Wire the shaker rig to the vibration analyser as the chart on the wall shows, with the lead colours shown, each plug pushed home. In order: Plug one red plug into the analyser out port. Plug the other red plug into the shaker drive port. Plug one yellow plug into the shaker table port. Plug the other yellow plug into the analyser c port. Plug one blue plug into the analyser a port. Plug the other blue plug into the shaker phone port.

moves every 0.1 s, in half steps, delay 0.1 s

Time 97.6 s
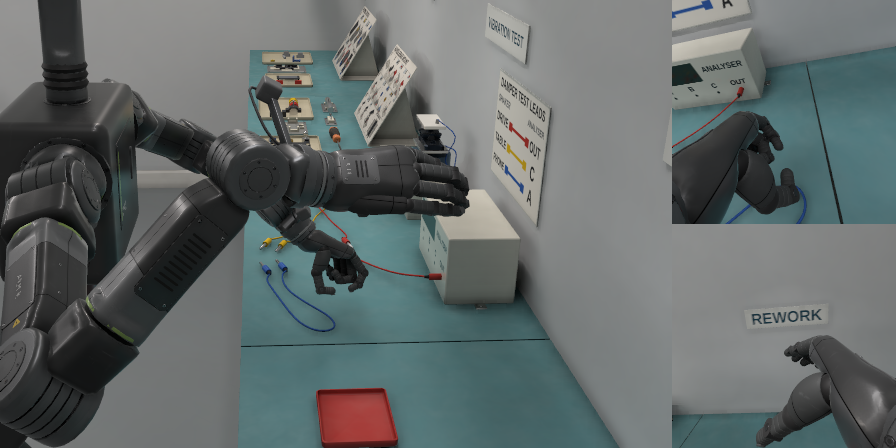C522 R522588483543561566589461478096t515488623i521606624m504606625r487607622l472604602e427624435 L508692624516591461408500462014t517474607i518432608m506456574r490460566l479461559e426639693

B500505500
B501513500
B501522500
B501531500
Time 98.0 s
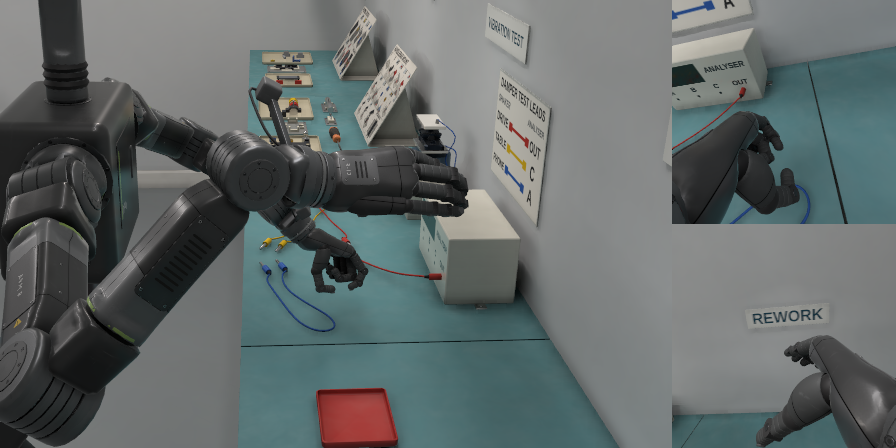C522 R522589485543561567589461477096t515488623i521606624m504606625r487607622l472604602e427624438 L508692626516591462408500462014t517474607i518432608m506456574r490460566l479461559e426639696

B502539501
B503545501
B503552501
B503557500
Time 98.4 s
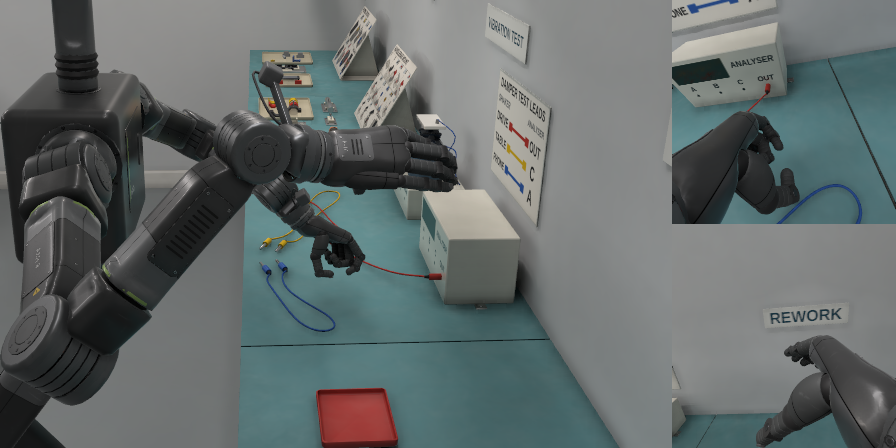C522 R522588505543561566589461478096t515488623i521606624m504606625r487607622l472604602e427624454 L507692646516591461408500462014t517474607i518432608m506456574r490460566l479461559e425639712

B503562500
B503564501
B503566501
B503566501
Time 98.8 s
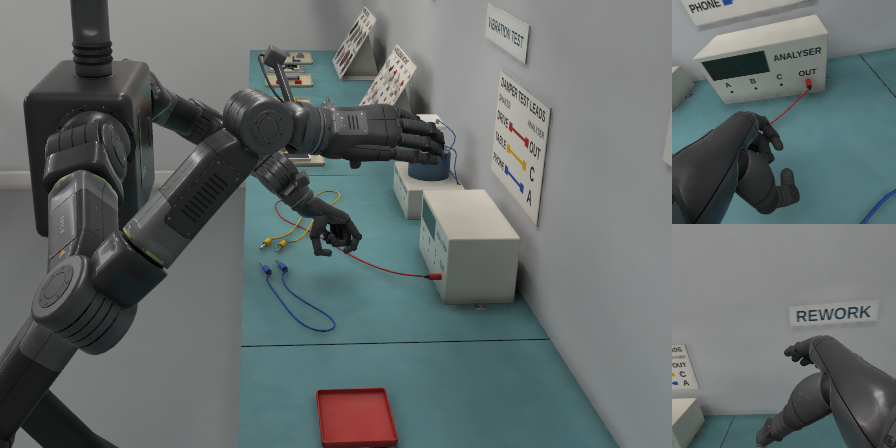C522 R521588532543561567589461478096t515488623i521606624m504606625r487607622l472604602e426624481 L506692673516591461408500461014t517474607i518432608m506456574r490460566l479461559e424639739

B503566501
B504564501
B504561500
B503555500
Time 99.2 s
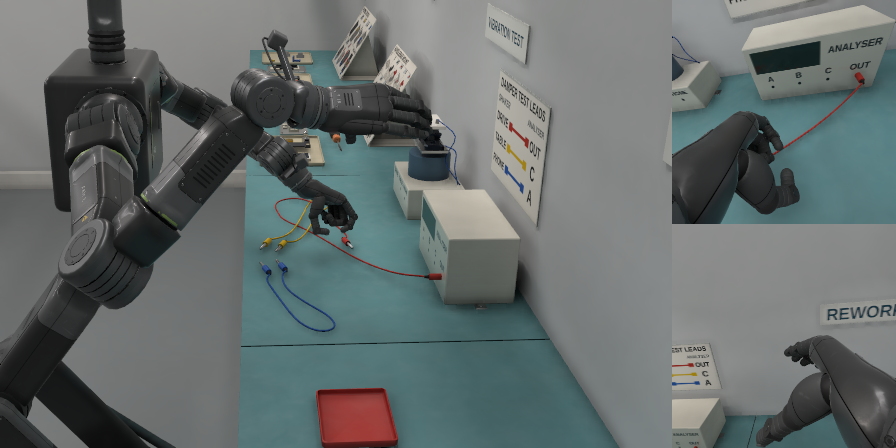C522 R520588561543561567589461478096t515488623i521606624m504606625r487607622l472604602e426624510 L505692702516591461408500461014t517474607i518432608m506456574r490460566l479461559e423639768

B502549500
B502543501
B502536501
B501528500
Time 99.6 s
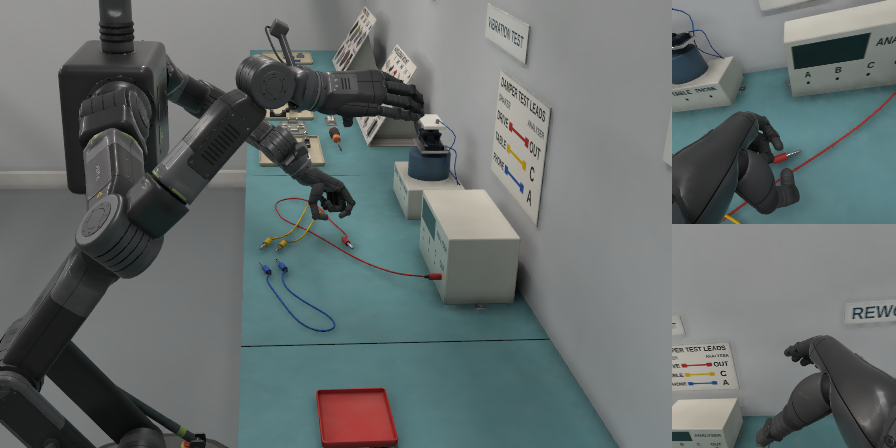C522 R520588583543561567589461479096t515488623i521606624m504606625r487607622l472604602e425624532 L504692724516591461408500461014t517474607i518432608m506456574r490460566l479461559e422639790

B501519500
B501510500
hold
hold
